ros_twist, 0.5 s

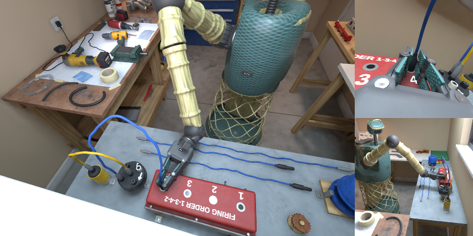R 943 -64 983, 100 2 1, 2 -100 0, 16. Base. Camera 1038 97 1536, -49 -37 -79, -52 85 -8

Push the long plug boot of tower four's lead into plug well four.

twist: {linear: {x: 0.000, y: -0.002, z: 0.000}, angular: {x: 0.00, y: -0.02, z: 0.02}}
gripper: {position: 0.031}
cmd_vel: {linear: {x: 0.000, y: 0.000}, angular: {z: 0.000}}
